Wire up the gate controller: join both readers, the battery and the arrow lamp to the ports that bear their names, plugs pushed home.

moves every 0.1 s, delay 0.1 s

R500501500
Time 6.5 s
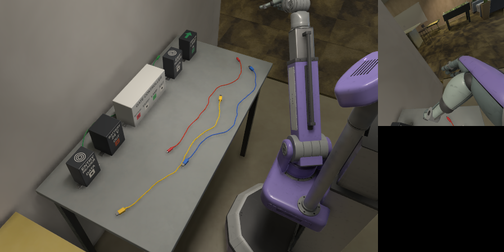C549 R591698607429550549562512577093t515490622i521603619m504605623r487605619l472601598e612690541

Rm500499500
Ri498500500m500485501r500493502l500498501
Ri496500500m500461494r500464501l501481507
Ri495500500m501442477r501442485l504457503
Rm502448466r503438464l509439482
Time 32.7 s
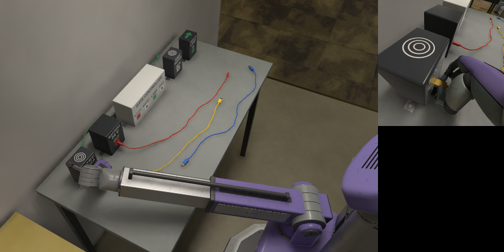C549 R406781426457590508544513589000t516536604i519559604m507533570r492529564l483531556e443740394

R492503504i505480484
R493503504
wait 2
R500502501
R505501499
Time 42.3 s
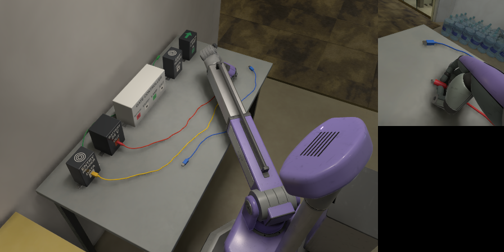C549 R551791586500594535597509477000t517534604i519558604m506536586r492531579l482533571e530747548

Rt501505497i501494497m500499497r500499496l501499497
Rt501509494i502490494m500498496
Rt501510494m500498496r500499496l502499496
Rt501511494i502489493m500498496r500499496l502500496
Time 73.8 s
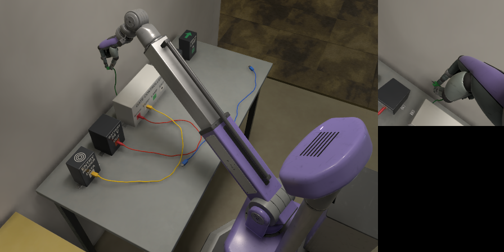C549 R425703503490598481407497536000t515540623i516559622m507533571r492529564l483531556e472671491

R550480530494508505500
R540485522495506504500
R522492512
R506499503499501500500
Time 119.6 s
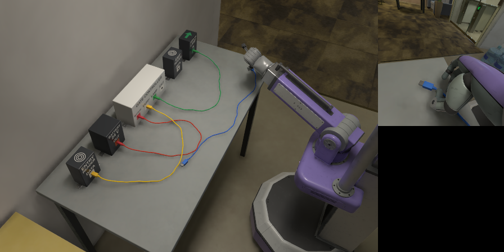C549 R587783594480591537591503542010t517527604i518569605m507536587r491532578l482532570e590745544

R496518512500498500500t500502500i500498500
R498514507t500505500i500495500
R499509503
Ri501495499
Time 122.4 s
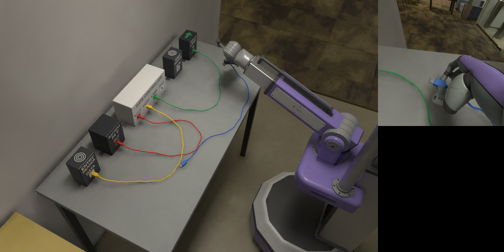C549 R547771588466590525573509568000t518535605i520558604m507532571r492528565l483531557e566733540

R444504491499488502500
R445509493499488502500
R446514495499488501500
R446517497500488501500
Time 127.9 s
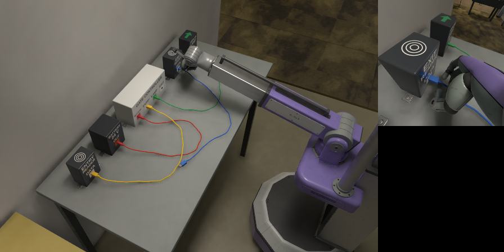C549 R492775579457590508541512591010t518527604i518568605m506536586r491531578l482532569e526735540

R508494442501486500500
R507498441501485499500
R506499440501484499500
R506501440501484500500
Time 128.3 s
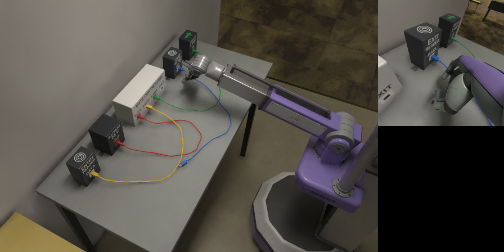C549 R495772556457590501523510597010t518527604i518568605m506536586r491532579l482532570e535733522

R506502440500485500500
R506502441500485500500
R506502440500484500500
R506502440501484500500
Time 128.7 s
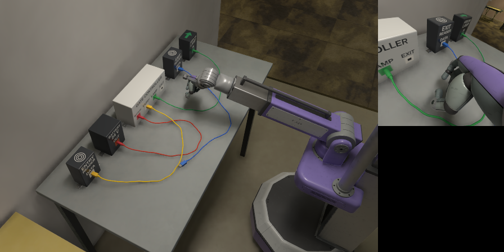C549 R497773529457590492499508600010t518527604i518568605m506536586r491532579l482532570e546735500

R505503440501485500500
R505503440500485500500
R505503440500484500500
R505503441500484500500
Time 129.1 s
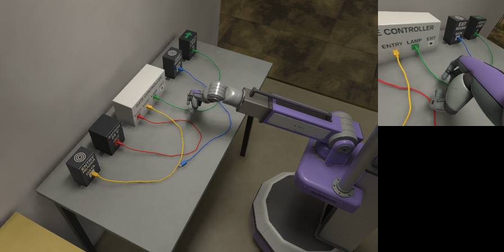C549 R499773508459590486481507598010t518527604i518568605m506536586r491532579l482532570e551736487

R505504441501484500500
R504505440501484500500
R504505440500485501500
R504505440500485501500
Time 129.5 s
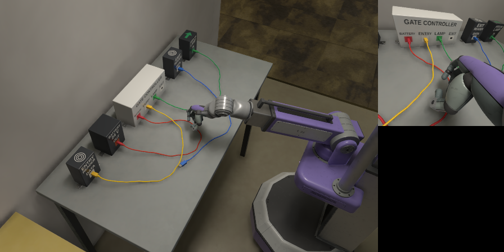C549 R501775484463591480461504592010t518527604i518568605m506536586r491532579l482532570e557738472

R503506440500485500500
R501508444500485500500
R499510449500487500500
R497511460500490501500
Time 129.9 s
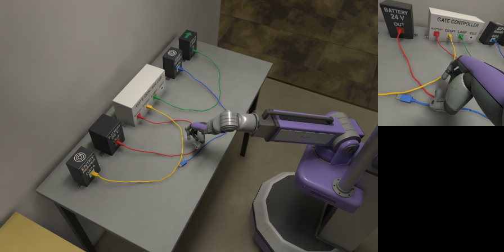C549 R502777460467591473443504582010t518527604i518568605m506536586r491532579l482532570e561740458

R496510474
R497508488499498500500
hold
hold
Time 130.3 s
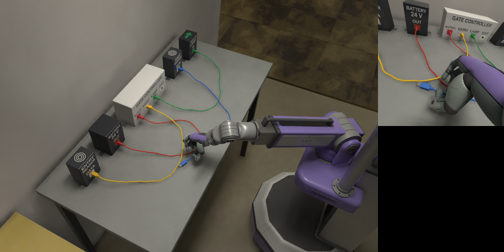C549 R501781451469591471438503578010t518527604i518568605m506536586r491532579l482532570e560743451

R500500501
hold
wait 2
R498506499500498500500
R496512498500497500500
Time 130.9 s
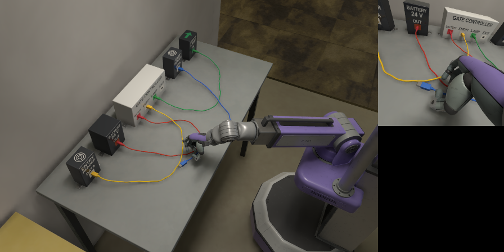C549 R501781450469591471437504578010t518527604i518568605m506536586r491532579l482532570e560743451

R493518496500496500500
R492521495500495500500
R493519495500496500500
R494515495
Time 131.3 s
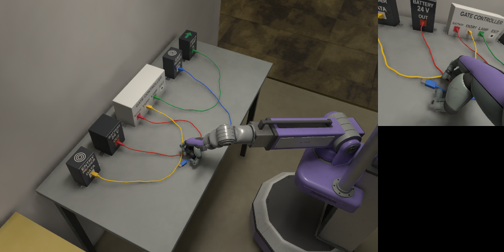C549 R498787449471591469433503574010t518527604i518568605m506536586r491532579l482532570e558748451

R494509494
R493505494t500502500i500498500
R494503494t500505500i500495500
R495502496i500495499
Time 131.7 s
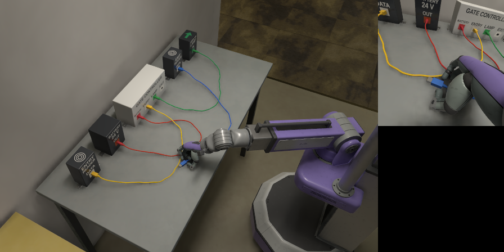C549 R495791446471591469433504574009t518527604i518567605m506536586r491532579l482532570e556751449

Rt500504500i501495499
Ri501495499
R501500500i501495499
Rt500502500i501495499
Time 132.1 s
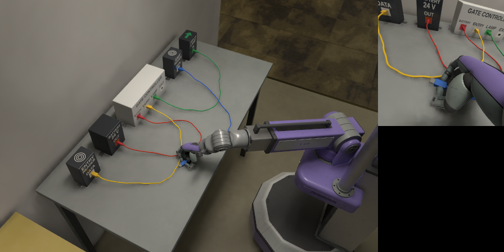C549 R494791445471591469433504574001t518532604i519561604m506536586r491532579l482532570e554751448

Rt500501499i500497499
Rt501508495i501492495m501499497r500499496l501500498
Rt502514492i503487491m501498496l501499496
Rt502516491i504485489m500498496r500499496
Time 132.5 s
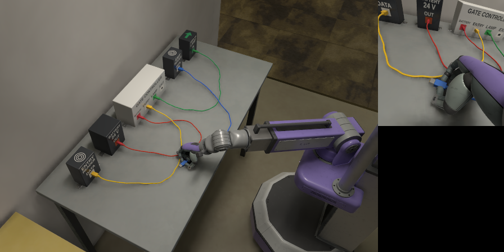C549 R494791445471591469433504574000t518533604i519559604m506536585r491531577l482532569e554751448

Rt502517491i504484489m500498496r500499496l501499496
Rm500498496r500499496l502500496
Rt501517490m500499496r500499496
R500500500m500499496r500499496l501500496
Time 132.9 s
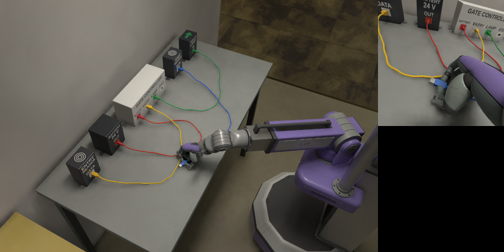C549 R494791445471591469433504574000t518535604i519558603m507533580r492530573l483531563e554751448

R500496500m500499496r500499496l500499496
R500490504500501500500m500499496r500499496
R500483512500503500500m500499496r500499496l500500497
R499477522499507500500m500499496r500499496
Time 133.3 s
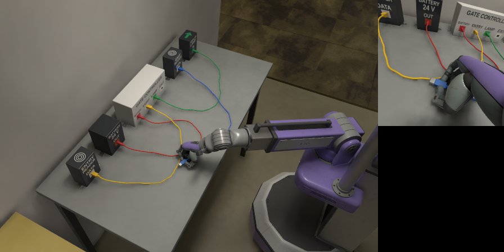C549 R494787447471591470434504575000t517535605i519558603m507532575r492529568l483530559e554748449

R498475535499512499500
R497475546499515499500m500500497r500500496
R496476552499517499500
R496478553498518499500
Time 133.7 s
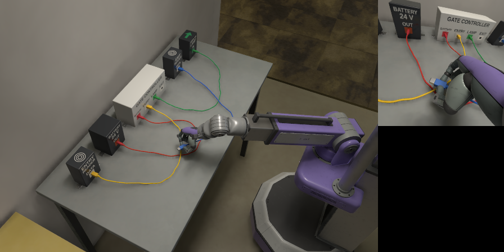C549 R493778461467590473446505584000t517535605i519558603m507531571r492528566l483531557e552741455

R495481554498519499500
R495483556499519499500
R494486556499520500500
R493489556499520500500
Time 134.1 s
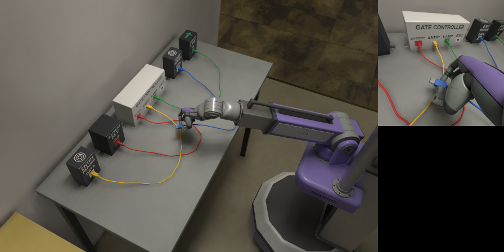C549 R490770485462590480472509596000t517535605i519558603m507532571r492528565l483531557e545732470

R492493557499520500500
R492497557499520500500
R491501556499520500500
R491505556499521500500
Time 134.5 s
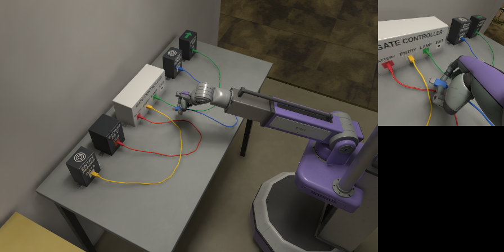C549 R487768505458590488496511599000t517535605i519558603m507532571r492528565l483531557e538730480

R490510556500521500500
R490515553500520500500
R489520551500519500500
R488523550500519500500
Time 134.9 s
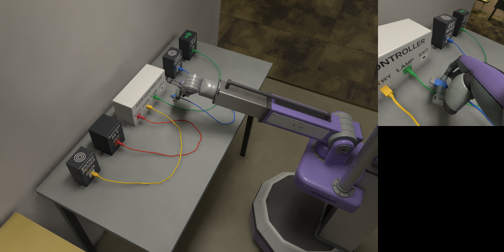C549 R483772527456590499523512597000t517535605i519558603m507532571r492528565l483531557e527732494

R487525545500517500500
R487522537500513500500
R489515524500508500500
R493508513501504500500
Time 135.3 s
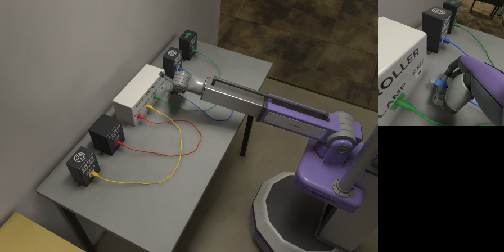C549 R478781544457590508543513590000t517535605i519558603m507532571r492528565l483531557e516739507

R497503505
hold
hold
hold
R494500502500501500500t502517488m500501499
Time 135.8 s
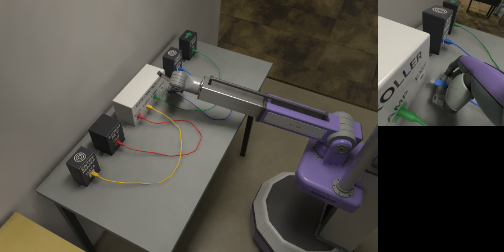C549 R476782546457590509545512589000t517535605i519558603m507532571r492528565l483531557e512740509

R488500505
R487500506
R490500506
R492501505
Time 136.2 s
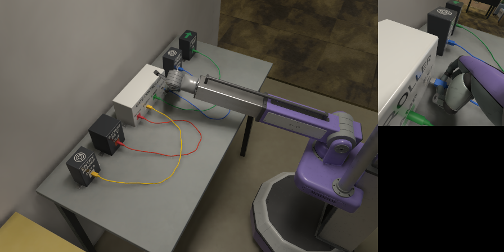C549 R472782548458590510546512588000t518535604i519559604m507533570r492528565l483531557e507740511

R493501504
R496501502
hold
hold
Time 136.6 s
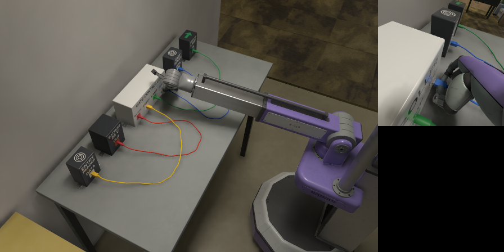C549 R470782549457590510546512588000t517535604i519559604m507533570r492528565l483531557e506740512

R497501501t502519486i504481487
R495502502t503520485i505480486
R493502503i505480485
R493502503
R492502503
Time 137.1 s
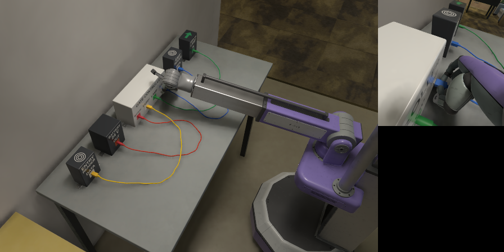C549 R469782550457590510546512588000t517536604i519559604m507533570r492528565l483531557e505740512

R492502503
R493502503
hold
hold
R499501500
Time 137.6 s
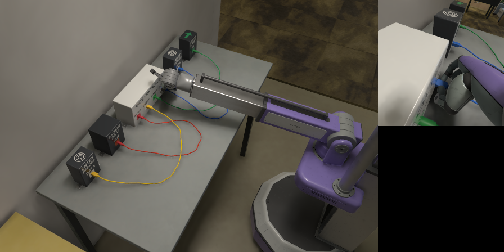C549 R468782550457590510546512588000t515536604i519559604m507533570r492528565l483531557e504740513

R504500498
R505500498
hold
hold
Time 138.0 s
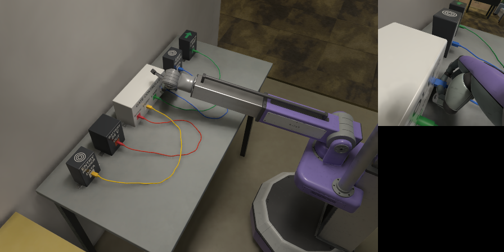C549 R469782550457590510546512588000t518536605i519559604m507533570r492528565l483531557e505740512

R501500500499500500500t501516489i504484489
Rt500506497i501494497r500500499l501500500
Rt500499500i500501500r500501500l499500500
Rr499500500l500500501
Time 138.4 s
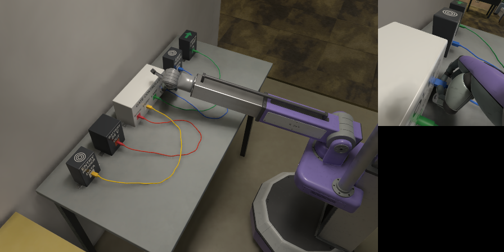C549 R469782550457590509545513588000t518535605i519560604m507533570r492528565l483531556e505740513

Rt500499500r499500500l500500501
Rt500499499i500500499r500499500l501500500
Rt500497501i499502500
Rt500493499i499507501m500500505r500500503l500500504
Rt500492499i499509501m500499507r500502506l500500505
Rt499496499i499506501m500501507r500501506l499501510
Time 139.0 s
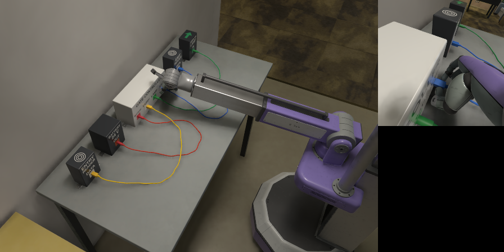C549 R469782549457590509545513588005t518529605i518565605m507532572r492528567l483531558e505740513

Ri500502500m500503509r500500505l500501506
R501499500t499499500i500502500m500503509r500501503
R502496499t499495500i499505500m499503508r500501503l500501502
R505489498t499494501i499506500m499502505l500501502
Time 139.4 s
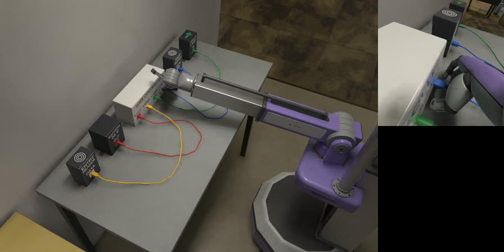C549 R470781549457590509546513588012t517526604i517570605m507535583r492529574l482531565e505740513

R509481496i499504500r499501503l500501502
R516472492r499501503l500501504
R523467489l500500504
R529464486r500501501
